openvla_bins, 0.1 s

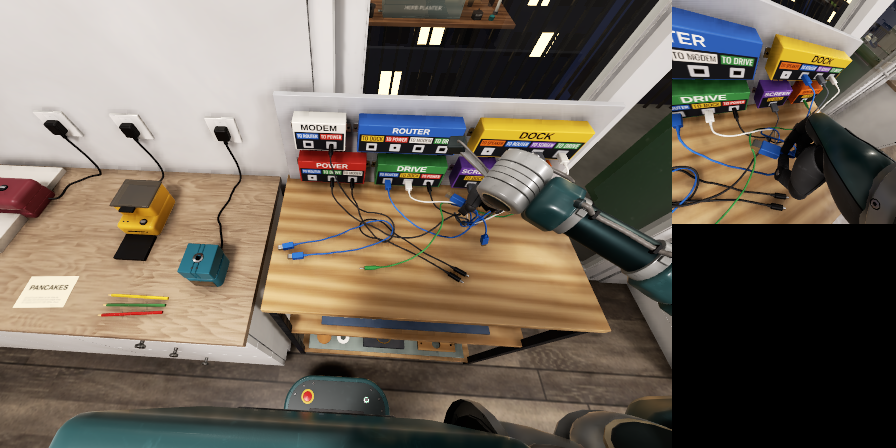R 290 -36 609, -16 46 87, 75 -52 41, 0, tips 17 37 106, 19 52 108, 6 45 63, -10 42 56, -22 42 51. Base. Head 3 57. Camera 666, 0 -54 -84

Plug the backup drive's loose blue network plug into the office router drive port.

126 125 128 132 137 139 1 128 128 128 128 128 128 128 128 128 128 128 128 128 128 128 128 128 128 128 128
